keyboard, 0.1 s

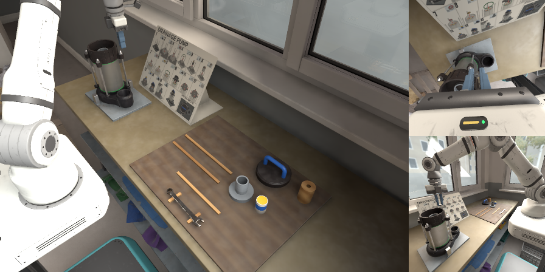R -341 533 1129, -1 100 0, 46 0 -89, 12. Base. Camera 809, 0 68 73, 100 1 0

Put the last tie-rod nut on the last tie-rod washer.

> a3 r1 w4 x4
